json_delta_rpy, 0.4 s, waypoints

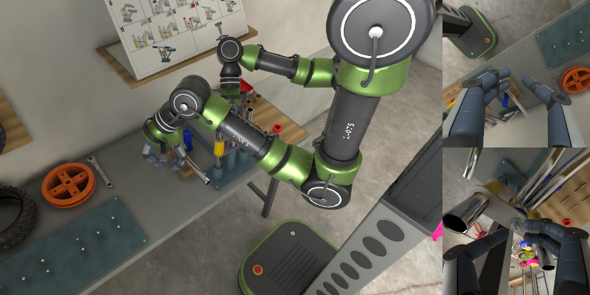R 392 116 223, -19 -7 -98, 62 -78 -6, 21, tips 0 -20 129, 12 19 131, -12 18 131. L 379 393 293, 0 0 -100, 65 76 -1, 17, tips 0 18 145, 12 -17 147, -12 -16 146. Base. Camera -62 656 960, 44 -46 -77, -69 -72 4

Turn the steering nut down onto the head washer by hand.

{"right": {"position": {"x": 6.1, "y": 0.6, "z": 37.7}, "rotation": {"roll": 0.2, "pitch": -1.4, "yaw": -7.1}, "thumb": {"thumb_x": 0.0, "thumb_y": -0.9, "thumb_z": 0.0}, "index": {"index_x": 0.0, "index_y": 0.5, "index_z": -0.1}, "middle": {"middle_x": 0.0, "middle_y": -0.5, "middle_z": -0.2}}, "left": {"position": {"x": 0.2, "y": -1.8, "z": 0.0}, "thumb": {"thumb_x": 0.0, "thumb_y": 0.3, "thumb_z": 0.1}, "index": {"index_x": 0.0, "index_y": 0.1, "index_z": 0.0}, "middle": {"middle_x": 0.0, "middle_y": -0.8, "middle_z": 0.3}}, "base": {"forward": 0.1, "left": -0.2, "turn_left": 0.0}}
